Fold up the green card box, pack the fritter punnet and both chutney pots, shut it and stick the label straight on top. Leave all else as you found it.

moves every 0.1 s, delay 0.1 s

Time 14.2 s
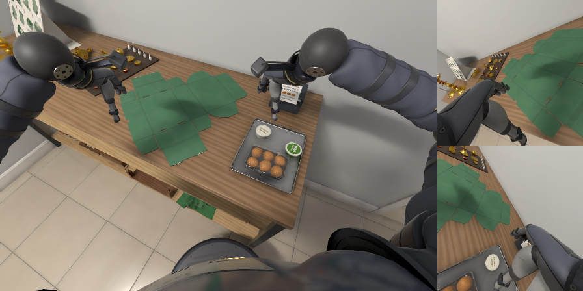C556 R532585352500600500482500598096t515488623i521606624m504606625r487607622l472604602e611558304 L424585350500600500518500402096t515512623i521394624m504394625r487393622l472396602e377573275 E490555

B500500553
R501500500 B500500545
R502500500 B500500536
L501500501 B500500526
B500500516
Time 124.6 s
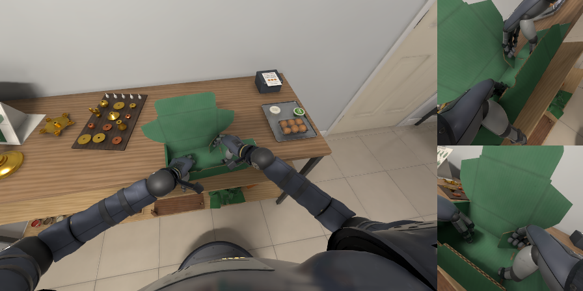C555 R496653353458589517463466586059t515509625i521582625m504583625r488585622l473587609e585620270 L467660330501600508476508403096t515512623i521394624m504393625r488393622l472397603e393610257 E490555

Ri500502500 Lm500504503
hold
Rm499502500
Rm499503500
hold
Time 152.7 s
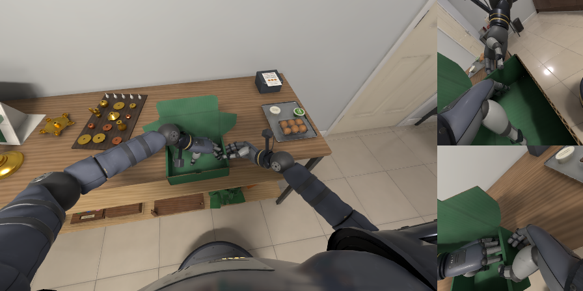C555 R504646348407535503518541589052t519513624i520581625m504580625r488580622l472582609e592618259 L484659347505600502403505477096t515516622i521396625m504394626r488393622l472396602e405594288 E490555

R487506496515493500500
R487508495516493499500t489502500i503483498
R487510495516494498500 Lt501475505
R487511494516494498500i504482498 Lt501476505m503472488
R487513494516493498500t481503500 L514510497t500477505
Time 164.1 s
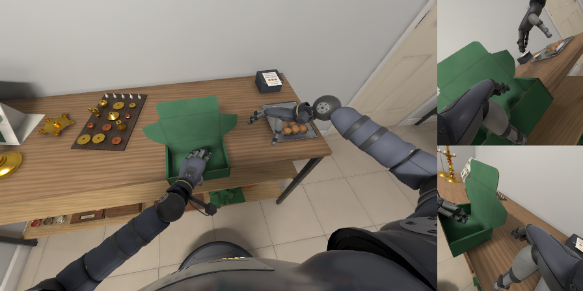C556 R537627358463592485435486575096t515488623i521606624m504606626r487607621l472601604e615586283 L483645329515587547474550417096t515512623i521396625m504393625r488393622l472396602e405622236 E490555

hold
R500500499 L499500500
R500499498 L499499499
R500499498 L500499499
hold
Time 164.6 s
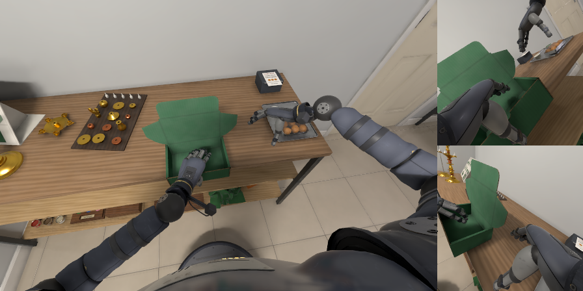C556 R537627358463592485435486575096t515488623i521606624m504606626r487607621l472602604e616585282 L482645329515587547474550417096t515512623i521396625m504393625r488393622l472396602e405622236 E490555

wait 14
Rl500502499
hold
hold
hold
hold
R521501507501507494500 L500497504
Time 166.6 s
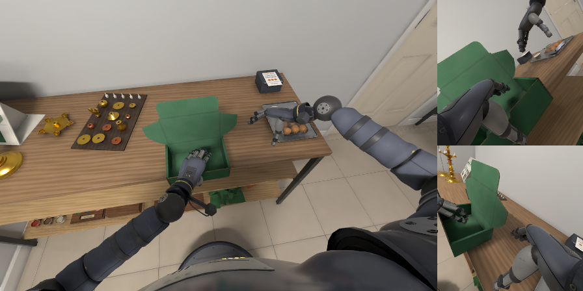C556 R537627358463592485435486575096t515488623i521606624m504606626r487607621l472604602e616585282 L483645329515587547474550417096t515512623i521396625m504393625r488393622l472396602e405622236 E490555

R542501515501514489500 L500495509
R551501518501516488500 L499496512
R551502518501516488500 L497499514
R550502519502516487500 L495500523501499500500
R549502519502517487500 L494500532e500496525
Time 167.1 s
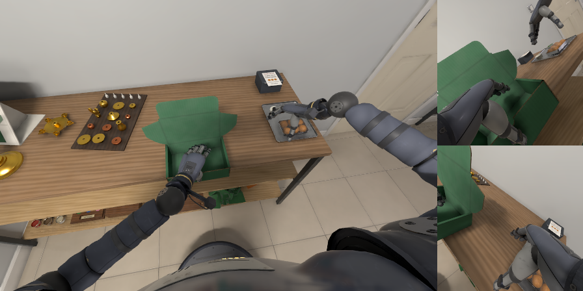C556 R557628365476597493452494587096t515488623i521606624m504606626r487607621l472604602e621578279 L482644333515587547474550417096t515512623i521396625m504393625r488393622l472396602e405621240 E490555

R549503519501517487500 L493499537500500500500e499493530
R547505518501516488500 L493499537e500493528
R536516514501512490500 L493500537e502493526
R524526508501507493500 L493500536e503492526
R511520504501503497500 L493499536
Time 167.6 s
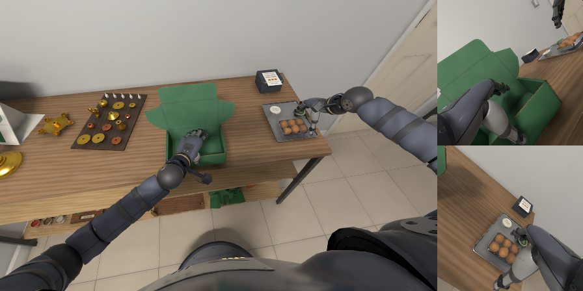C556 R583632375497600500478500598096t515488623i521606624m504606626r487607621l472604602e623574279 L478644352514587548475550417096t515513623i521396625m504393625r488393622l472396602e406618254 E490555

R503508501 L493498531
R499501500 L491491507500501500500
L487481483
L478471477500500500500
L469466482498498499500
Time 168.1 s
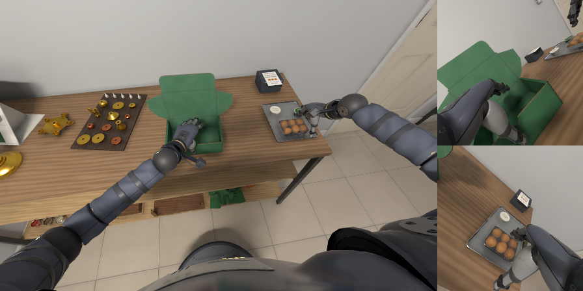C556 R586637376499600500481500598096t515488623i521606624m504606626r487607621l472604602e622577279 L474640360515587547474550417096t515512623i521396625m504393625r488393622l472396602e403614260 E490555

L460472486494493498500e466479492
L454480486490489497500
L452483485489487497500
L452484484489486497500
L452484484488486497500
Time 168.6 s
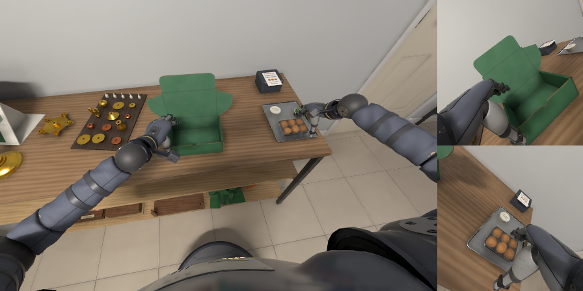C556 R586637376499600500481500598096t515488623i521606624m504606626r487607621l472604602e622577279 L452626351512591539488540409096t515512623i521396625m504393625r488393622l472396602e386604254 E490555

L451484485488486497500
L451484486488486497500e475473489
L455486486489487497500
L472490491493492498500
L490496496
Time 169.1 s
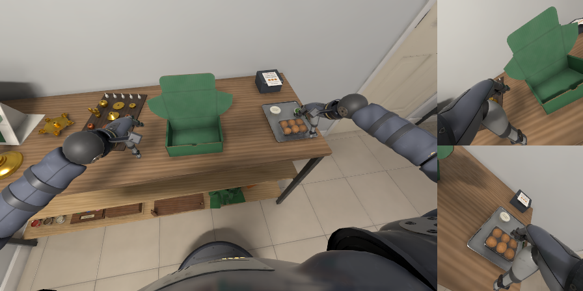C556 R586637376499600500481500598096t515488623i521606624m504606626r487607621l472604602e622577279 L426618342510597521515520403096t515512623i521396625m504393625r488393622l472396602e373591247 E490555

hold
hold
hold
hold
R500499500
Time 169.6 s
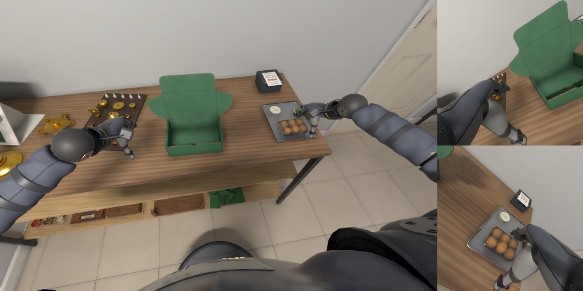C556 R586637376499600500481500598096t515488623i521606624m504606626r487607621l472604602e622577279 L424617341511598519517517403096t515512623i521396625m504393625r488393622l472396602e372590246 E490555

R500499500
R500499500
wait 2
L500500500 B501500500
B510500500
B524500499
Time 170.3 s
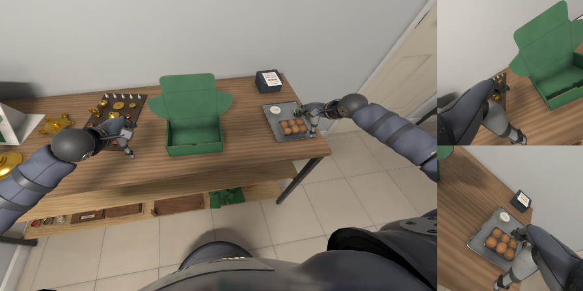C556 R586637376500600501481499598096t515488623i521606624m504606626r487607621l472604602e622577279 L424617342510598519517518403096t515512623i521396625m504393625r488393622l472396602e372590247 E490555

B535500499
B535500499
B525500500
hold
hold
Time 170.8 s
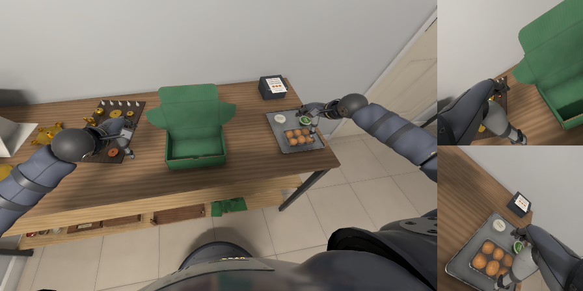C556 R586638375500600499481501598096t515488623i521606624m504606626r487607621l472604602e622576275 L424618340511598518517516403096t515512623i521396625m504393625r488393622l472396602e373590243 E490555

hold
hold
hold
hold
hold
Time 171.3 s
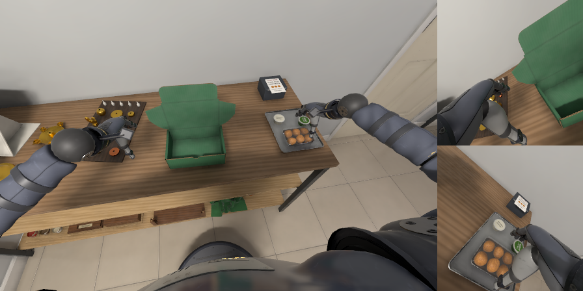C556 R586637376500600500481500598096t515488623i521606624m504606626r487607621l472604602e622576278 L424618341510598519517517403096t515512623i521396625m504393625r488393622l472396602e372590246 E490555

hold
hold
hold
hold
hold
